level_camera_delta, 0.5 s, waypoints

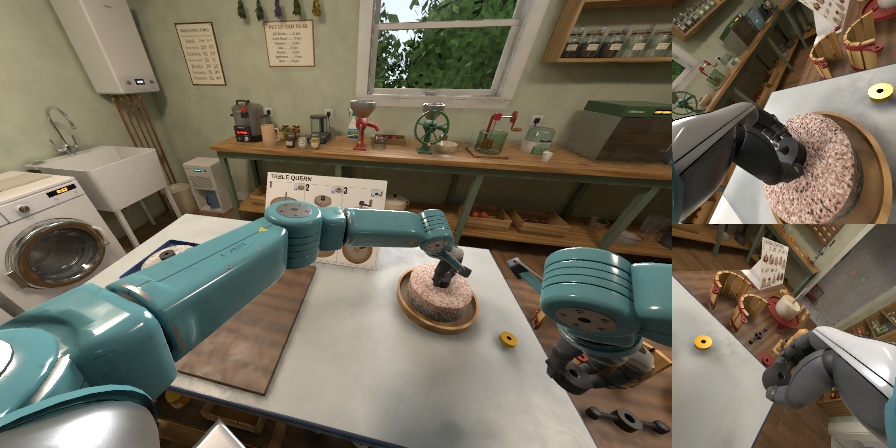R 365 383 160, 0 100 0, 99 0 -11, 33, tips 14 22 124, 23 70 125, 6 71 125. L 289 462 428, 1 100 0, -79 1 -62, 37, tips 15 -20 125, 24 -72 126, 5 -71 126. Base. Head 32 34. Camera 561, 0 56 83, 100 0 0

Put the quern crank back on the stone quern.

R500499500500500500485t504532489i499483495m500484494 L499494499500500500524t500511500i500488500m501485500 B500500500
